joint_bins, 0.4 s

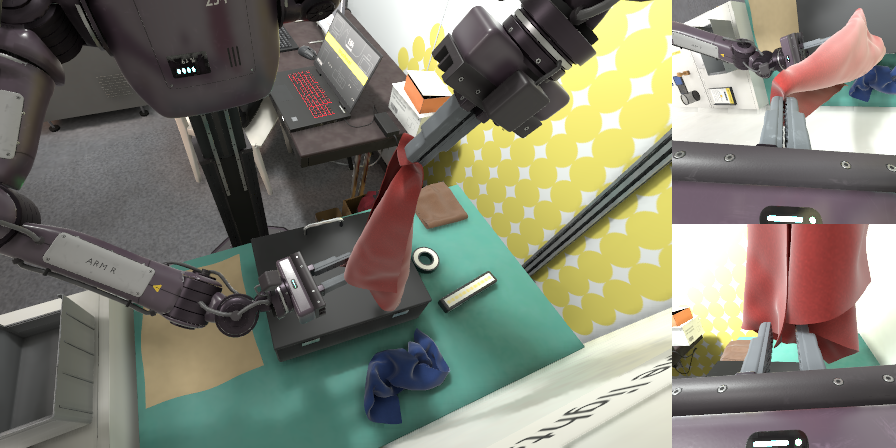R joints 62 29 -101 77 15 42 66, 513 108 317, 0 100 3, 100 0 0, 22. L joints 143 17 -146 67 -55 87 -58, 551 143 615, -19 -46 -87, 34 79 -50, 2. Torso joints 883. Base. Camera 743 -65 848, -50 30 -82, 44 90 6

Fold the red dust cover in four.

128 128 128 128 128 128 128 0 128 128 128 128 128 128 128 3 128 128 128 128
